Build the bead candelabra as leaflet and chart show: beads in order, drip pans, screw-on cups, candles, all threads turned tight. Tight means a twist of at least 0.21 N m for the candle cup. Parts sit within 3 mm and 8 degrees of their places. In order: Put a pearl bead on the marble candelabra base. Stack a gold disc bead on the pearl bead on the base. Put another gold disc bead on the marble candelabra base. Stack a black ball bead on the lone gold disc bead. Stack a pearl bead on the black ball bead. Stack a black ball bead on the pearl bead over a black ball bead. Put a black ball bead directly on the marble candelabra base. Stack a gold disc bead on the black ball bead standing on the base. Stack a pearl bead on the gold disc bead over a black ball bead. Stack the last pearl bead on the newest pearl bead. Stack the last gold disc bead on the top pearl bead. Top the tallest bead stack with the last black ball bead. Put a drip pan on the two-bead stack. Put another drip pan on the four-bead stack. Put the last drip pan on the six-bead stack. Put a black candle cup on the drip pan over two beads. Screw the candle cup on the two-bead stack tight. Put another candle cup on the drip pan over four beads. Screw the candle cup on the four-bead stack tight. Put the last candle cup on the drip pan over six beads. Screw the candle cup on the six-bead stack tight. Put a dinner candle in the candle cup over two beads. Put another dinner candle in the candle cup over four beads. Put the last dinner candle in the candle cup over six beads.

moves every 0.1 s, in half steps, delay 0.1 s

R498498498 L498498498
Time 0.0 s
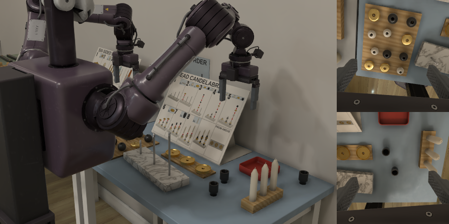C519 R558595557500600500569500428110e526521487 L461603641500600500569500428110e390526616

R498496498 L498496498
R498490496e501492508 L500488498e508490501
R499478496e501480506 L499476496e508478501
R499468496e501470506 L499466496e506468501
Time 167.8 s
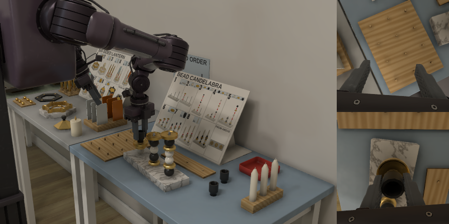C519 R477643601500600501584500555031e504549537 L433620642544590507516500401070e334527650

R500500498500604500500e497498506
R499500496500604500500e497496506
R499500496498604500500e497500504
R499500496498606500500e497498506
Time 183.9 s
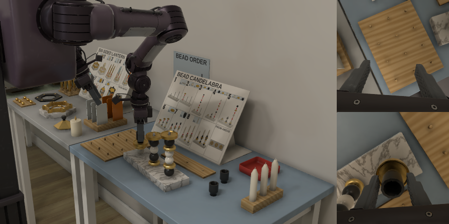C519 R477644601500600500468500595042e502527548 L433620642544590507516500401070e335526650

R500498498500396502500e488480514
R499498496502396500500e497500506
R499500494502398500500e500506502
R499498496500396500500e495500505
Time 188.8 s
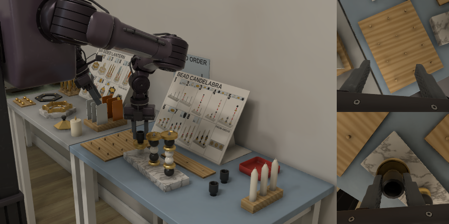C519 R477644601500600500600500491031e504549538 L433620642544590507516500401070e335526650

R499498496500530500500
R499498496500560500500e497502504
R500500498500570498500e497494508
R500500498500564500500
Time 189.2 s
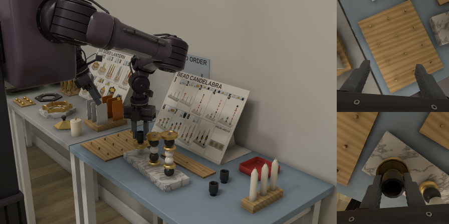C519 R477644601500600500590500457032e504549538 L433620642544590507516500401070e335526650

R499498496500540500500
hold
hold
hold
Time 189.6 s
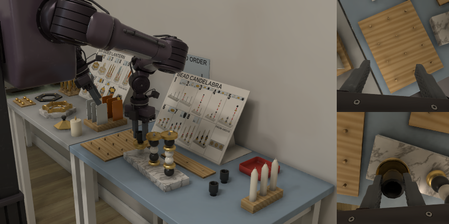C519 R477644601500600500582500442031e504550537 L433620642544590507516500401070e335526650

R500498498500502498513
hold
hold
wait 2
R499500496500500500500
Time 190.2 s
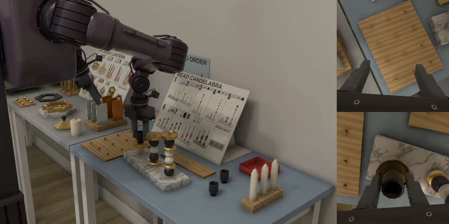C519 R477644601500600500582500442044e503550537 L433620642544590507516500401070e335526650

hold
hold
hold
hold
R500498498500464500500
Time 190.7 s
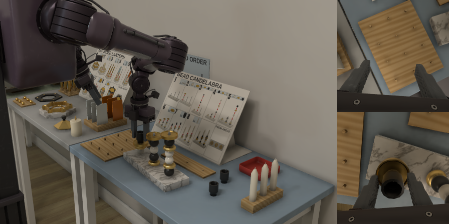C519 R477644601500600500582500442044e504551537 L433620642544590507516500401070e335526650

R500498498500428500500
R500498498502416500500e504474512
R499498496502416500500
R499498496500416500500
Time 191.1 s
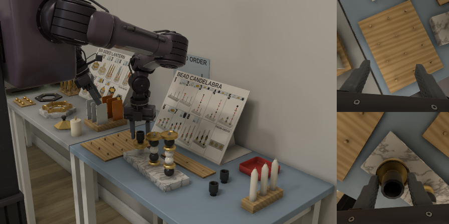C519 R477644601501600500600499498044e504546539 L433620642544590507516500401070e335526650

R498498498500416500500
R500498498500416500500e498472516
R499498496500422500478
R499498496500448500500
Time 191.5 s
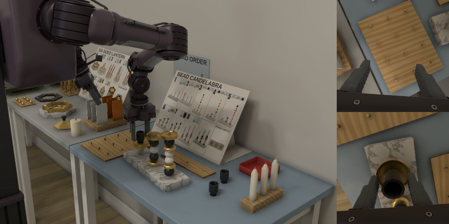C519 R477644601500600500582500558044e505540542 L433620642544590507516500401070e335526650

R499498496500478500500
hold
hold
hold
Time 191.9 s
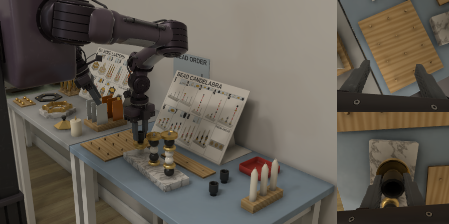C519 R477644601500600500575500566031e505540542 L433620642544590507516500401070e335526650

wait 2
R500500498500532500500
R500500498500564500500
R500498498502578500500
R500498498502580500500e499520492
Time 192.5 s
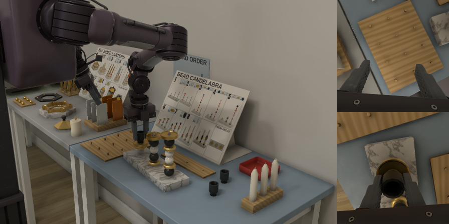C519 R477644601500600500594500533032e505543540 L433620642544590507516500401070e335526650

R500500498500578500500
R500500498500576500500
R500500498500574500500
R499500496500572498500
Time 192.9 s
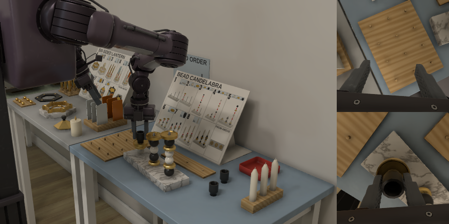C519 R477644601500600500597500477032e504548538 L433620642544590507516500401070e335526650

R499500496500572500500
R500498498500572498500e494514499
R500498498500570498500
R502498498500564498500
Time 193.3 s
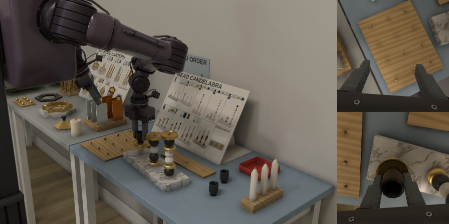C519 R477644601499600500571500430032e503552536 L433620642544590507516500401070e335526650

R501500496500540498500
R499500496500516500500
hold
hold
